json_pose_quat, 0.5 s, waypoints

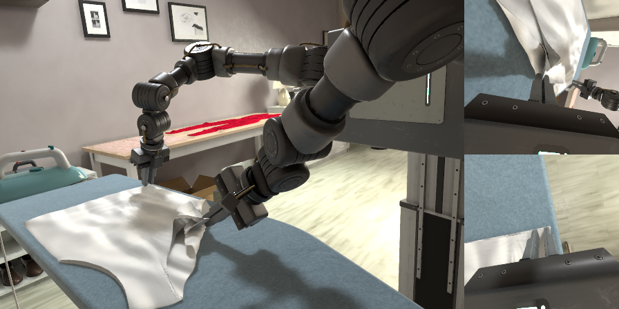R 510 -588 984, 10 -41 -91, -96 -27 1, 12. L 503 -144 1001, 39 -70 -60, 8 -62 78, 2. Camera 759 441 1275, -47 -86 -22, -86 49 -8
{"right": {"position": [0.510, -0.588, 0.984], "rotation": [0.133, 0.777, -0.591, 0.168], "gripper": 0.012}, "left": {"position": [0.503, -0.144, 1.001], "rotation": [0.417, 0.886, 0.123, 0.162], "gripper": 0.002}}

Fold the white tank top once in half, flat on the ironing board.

{"right": {"position": [0.512, -0.589, 0.992], "rotation": [0.121, 0.775, -0.594, 0.177], "gripper": 0.058}, "left": {"position": [0.443, -0.109, 1.001], "rotation": [0.418, 0.892, 0.137, 0.104], "gripper": 0.000}}
